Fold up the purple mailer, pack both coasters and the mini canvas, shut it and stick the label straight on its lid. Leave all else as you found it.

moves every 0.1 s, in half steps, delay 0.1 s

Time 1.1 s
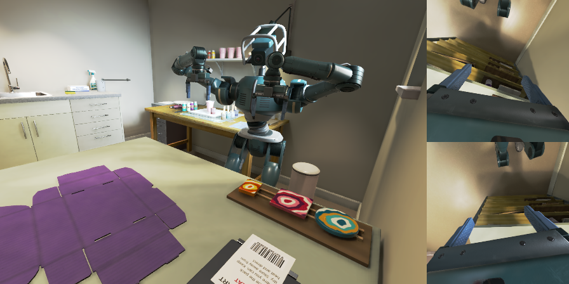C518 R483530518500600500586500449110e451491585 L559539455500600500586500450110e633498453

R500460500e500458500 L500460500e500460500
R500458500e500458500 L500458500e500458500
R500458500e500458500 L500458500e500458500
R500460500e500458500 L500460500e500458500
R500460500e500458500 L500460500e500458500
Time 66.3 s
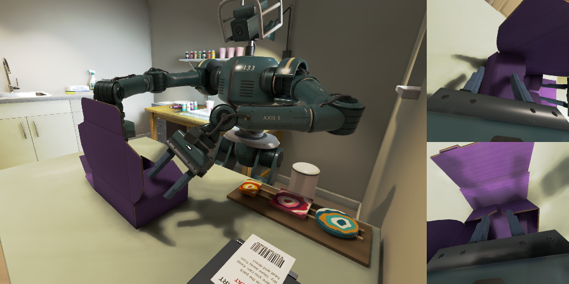C518 R428569396499600499566501575038e441509470 L468564356435572475431460560057e577520375

L469532511477500473500
L480538502476500471500
L489538494476498471493
L496534486477498473500
L499534483479500476483
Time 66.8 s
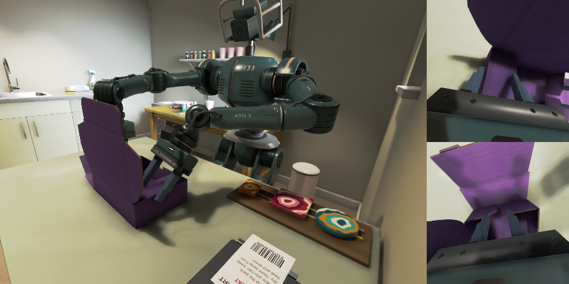C518 R428569396499600499566501575038e441509469 L463571358453578460425489565054e563520377

L504536480484500480500
L506536481487500481488
L507526479489500484500
L504516482488500485490e484490503
L504512482493500489490
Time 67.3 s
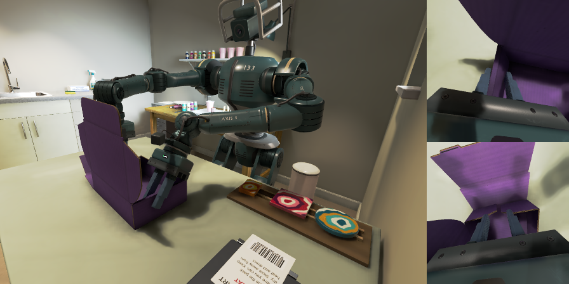C518 R427569396499600499566501575038e441509469 L465575354464578449425508566030e558520378

L503510486496498494490
L504514487497496495490
L504514489496496492490
L503516491495496490490
L503520491493496489490
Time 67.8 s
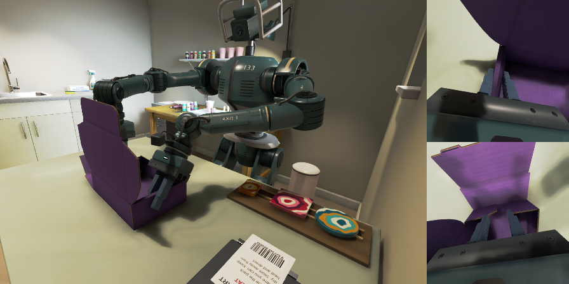C518 R427569396499600499566501575038e441509469 L465575353463578449426509567019e559519377

L503532491493496489491
L501544492493496489492
L501556492495494490493
L500566494495496490497
L500570494
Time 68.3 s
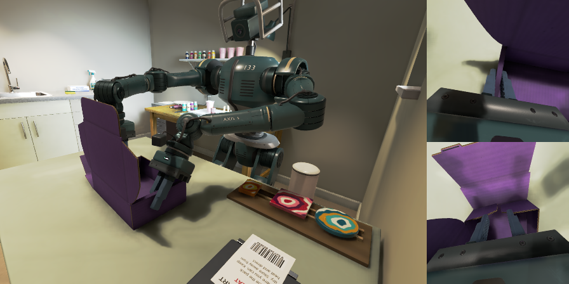C518 R427569396499600498566502575039e441509469 L466576353464578449426510567011e559519378

L499570496497496491504
L499572496
hold
hold
hold
